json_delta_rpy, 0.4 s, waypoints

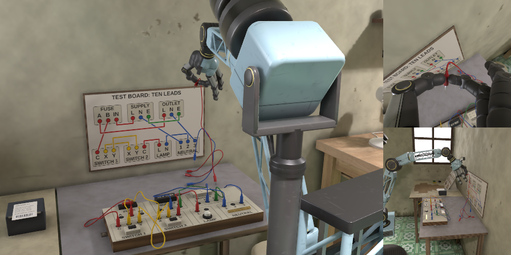R 838 -200 1274, 66 -19 -72, -62 -69 -38, 4, tips 0 -16 158, 30 95 176, 0 12 160, -30 95 176. Camera -469 645 1519, 82 -51 -27, -53 -85 0

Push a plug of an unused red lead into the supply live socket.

{"arm": {"position": {"x": 0.4, "y": 0.6, "z": 71.6}, "rotation": {"roll": -0.8, "pitch": -6.0, "yaw": 1.2}, "grip": 0.00, "thumb": {"thumb_x": 0.0, "thumb_y": 10.0, "thumb_z": -6.1}, "index": {"index_x": 0.0, "index_y": 0.7, "index_z": 0.3}, "middle": {"middle_x": 0.0, "middle_y": -15.3, "middle_z": -9.2}, "ring": {"ring_x": 0.0, "ring_y": 0.1, "ring_z": -0.1}}}
